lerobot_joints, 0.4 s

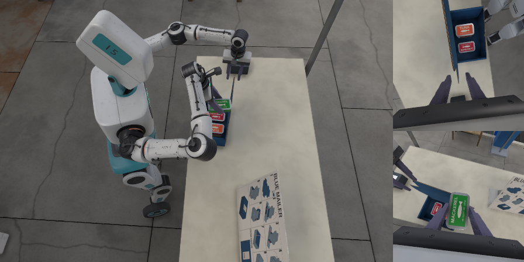R joints 121 29 -88 112 95 -99 94, 447 -107 1163, 44 -10 -89, -22 -98 0, 60. L joints 101 8 -89 46 97 -101 -76, 591 101 1063, -3 1 -100, -91 40 3, 45. Torso joints 386. Base. Camera 194 -774 2208, 10 47 -87, 96 -26 -3
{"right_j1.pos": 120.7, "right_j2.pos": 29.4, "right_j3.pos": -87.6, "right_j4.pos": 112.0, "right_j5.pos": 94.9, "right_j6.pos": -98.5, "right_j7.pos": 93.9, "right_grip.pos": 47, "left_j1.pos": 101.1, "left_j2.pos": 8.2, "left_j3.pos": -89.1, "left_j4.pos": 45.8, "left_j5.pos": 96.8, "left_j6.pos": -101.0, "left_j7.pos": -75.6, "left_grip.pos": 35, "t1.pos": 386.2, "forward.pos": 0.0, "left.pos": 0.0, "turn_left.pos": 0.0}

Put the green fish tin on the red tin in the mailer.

{"right_j1.pos": 115.9, "right_j2.pos": 16.4, "right_j3.pos": -91.8, "right_j4.pos": 112.7, "right_j5.pos": 91.0, "right_j6.pos": -96.1, "right_j7.pos": 112.3, "right_grip.pos": 43, "left_j1.pos": 101.1, "left_j2.pos": 8.6, "left_j3.pos": -89.1, "left_j4.pos": 46.3, "left_j5.pos": 96.7, "left_j6.pos": -100.8, "left_j7.pos": -75.2, "left_grip.pos": 35, "t1.pos": 386.2, "forward.pos": -0.2, "left.pos": 0.0, "turn_left.pos": 0.0}
